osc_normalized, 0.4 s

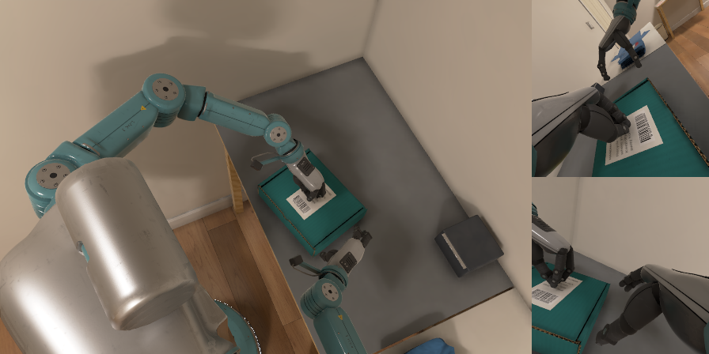R 473 -134 118, 33 40 -85, 94 -20 27, 90, tips 15 -5 124, 21 100 126, 4 99 126. L 521 18 88, 2 -14 -99, -15 98 -14, 0, tips 14 -45 123, 22 -50 125, 4 -49 125. Base. Camera 89 -273 1254, 30 32 -90, 73 -68 0

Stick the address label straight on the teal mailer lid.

[0.106, -0.047, -0.093, 0.108, 0.149, 0.061, -0.86, 0.000, 0.000, 0.000, 0.000, 0.000, 0.000, 0.000, 0.000, 0.000, -0.132, 0.010, -0.002, 0.001, -0.004, -0.150, 1.00, 0.000, 0.000, 0.000, 0.000, 0.000, 0.000, 0.000, 0.000, 0.000, 0.000, 0.000, 0.000]
